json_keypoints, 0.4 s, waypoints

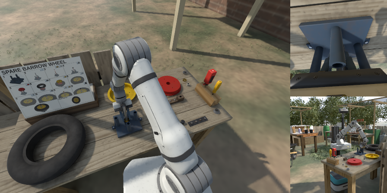R 437 205 57, -48 -12 -87, 22 -97 1, 31. Base. Head -7 49. Camera 1 140 757, 65 -8 -75, -13 -99 0
{"arm": {"points": [495.2, 219.6, 160.8, 431.3, 230.2, 56.6, 442.7, 180.8, 56.9]}, "base": [0.0, 0.0, 0.000], "head": [-0.128, 0.854]}

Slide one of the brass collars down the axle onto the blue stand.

{"arm": {"points": [495.3, 219.4, 161.0, 430.1, 236.0, 56.8, 444.2, 174.9, 57.2]}, "base": [-0.2, -0.1, 0.001]}
